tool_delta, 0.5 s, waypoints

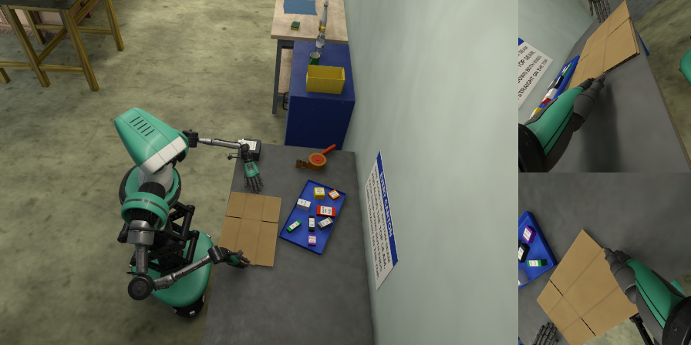R -45 1580 867, 28 37 89, 30 84 -45, 30, tips 56 104 74, 27 143 97, 4 153 102, -18 145 98, -40 123 85. L 4 1702 1366, 14 98 -11, -26 14 96, 30, tips 55 -104 74, 27 -143 97, 4 -153 102, -17 -145 97, -39 -121 88. Base. Camera 2457, 2 76 65, 100 -3 0

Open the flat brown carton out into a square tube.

R501496507500500500501t500500500i500500500m500500500r500500500l500500500 L501498503500500500501t500500500i500500500m500500500r500501501l499498497 B500500500
